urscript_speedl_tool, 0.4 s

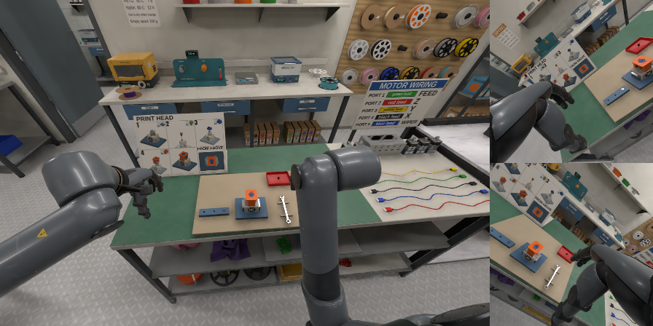R 160 411 337, 1 100 0, -7 0 100, 96, tips 17 -13 122, 29 106 123, 6 107 125, -13 40 66. L -252 404 311, 0 100 0, 7 0 -100, 69, tips 17 -4 123, 27 -89 125, 6 -89 125, -13 -40 67. Camera 667, 0 66 75, 100 0 0

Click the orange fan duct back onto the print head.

halt
